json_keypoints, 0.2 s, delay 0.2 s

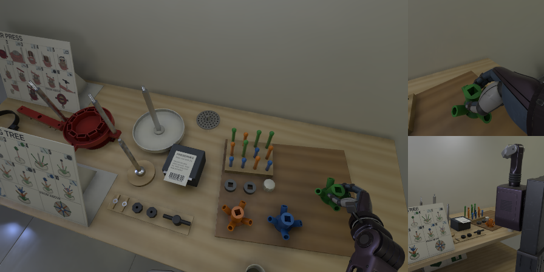R 430 -621 110, 60 36 -71, 52 -86 0, 29, tips 12 19 104, 20 60 105, 5 60 105, -9 36 47, -19 35 43. Base. Camera 189 -282 747, 56 6 -83, 4 -100 -5
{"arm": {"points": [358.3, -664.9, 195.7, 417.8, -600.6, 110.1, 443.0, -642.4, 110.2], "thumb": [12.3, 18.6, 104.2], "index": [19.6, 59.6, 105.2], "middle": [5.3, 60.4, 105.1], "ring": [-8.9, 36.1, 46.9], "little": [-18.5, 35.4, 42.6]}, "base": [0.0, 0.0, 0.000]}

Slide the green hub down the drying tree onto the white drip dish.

{"arm": {"points": [401.4, -581.3, 245.8, 462.5, -520.8, 160.3, 481.3, -549.5, 160.3], "thumb": [15.4, 46.1, 94.4], "index": [18.0, 44.5, 101.0], "middle": [4.8, 45.2, 99.8], "ring": [-9.1, 36.3, 46.8], "little": [-18.2, 35.5, 42.6]}}
